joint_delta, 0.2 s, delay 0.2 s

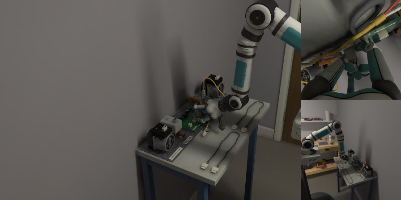R joints 1 54 122 6 -49 -10, 642 -31 41, 80 -10 -59, 60 9 80, 39, tips 0 28 100, 26 -8 147, 16 22 108, -16 22 108, -34 3 143. Torso joints 805. Base. Camera -16 1241 1010, 52 -68 -52, -82 -56 -9

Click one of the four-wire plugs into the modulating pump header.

R494425528530618575499t500500500i501499500m500500501r500500501l506491503 B500500500
